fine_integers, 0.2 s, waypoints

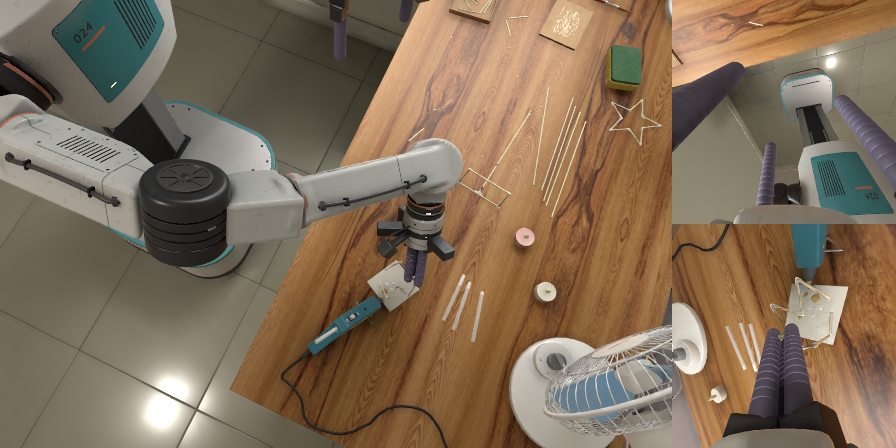R 750 -110 51, 25 -53 -81, -92 -39 -2, 8. L 506 126 381, 0 0 -100, 0 -100 0, 116. Camera 685 -339 977, -12 27 -96, 90 43 1
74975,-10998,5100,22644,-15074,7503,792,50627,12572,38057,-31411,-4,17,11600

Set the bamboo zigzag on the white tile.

75049,-11051,3876,22452,-15204,7553,0,50643,12580,38045,-31408,-4,5,11600
